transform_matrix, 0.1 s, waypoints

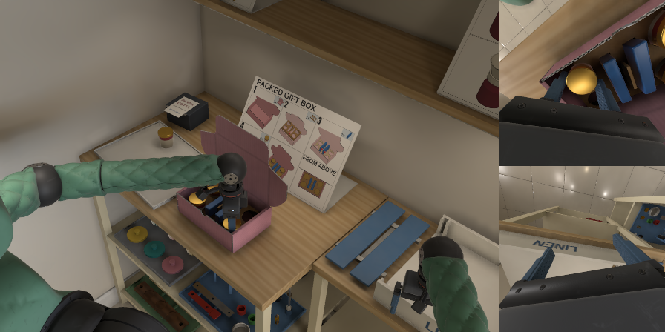R 598 -673 136, 0 0 -100, 0 100 0, 110. L 781 -125 65, 0 0 -100, 93 37 0, 54. Base. Camera -239 -563 1225, 71 27 -65, 36 -93 0
right matrix: -1.000 -0.005 -0.005 0.598 -0.005 1.000 0.003 -0.673 0.005 0.003 -1.000 0.136; gripper: 0.110
left matrix: -0.367 0.930 0.004 0.781 0.930 0.367 -0.001 -0.125 -0.002 0.004 -1.000 0.065; gripper: 0.054
base: 0.000 0.000 0.000

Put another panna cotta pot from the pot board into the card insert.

right matrix: -1.000 -0.004 -0.003 0.599 -0.004 1.000 0.002 -0.672 0.003 0.002 -1.000 0.136
left matrix: -0.378 0.926 0.004 0.782 0.926 0.378 -0.006 -0.126 -0.007 0.002 -1.000 0.064; gripper: 0.059
base: 0.000 0.000 0.001
